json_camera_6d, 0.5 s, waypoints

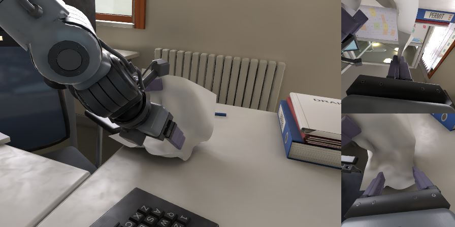R -20 46 535, 33 40 85, 86 24 -45, 77. L -30 -72 616, 94 1 -34, 31 -41 86, 6. Base. Camera 291, 7 -93 -36
{"right": {"position": [-0.020, 0.046, 0.535], "rotation": [0.382, -0.885, 0.267, 0.863, 0.237, -0.447], "gripper": 0.077}, "left": {"position": [-0.030, -0.072, 0.616], "rotation": [0.126, 0.914, 0.386, 0.311, -0.406, 0.859], "gripper": 0.006}, "base": [0.000, 0.000, 0.000]}

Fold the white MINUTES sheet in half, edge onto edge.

{"right": {"position": [-0.025, 0.078, 0.550], "rotation": [0.396, -0.881, 0.260, 0.849, 0.244, -0.468], "gripper": 0.077}, "left": {"position": [-0.029, -0.072, 0.616], "rotation": [0.126, 0.914, 0.387, 0.312, -0.407, 0.859], "gripper": 0.000}, "base": [0.000, 0.000, -0.001]}
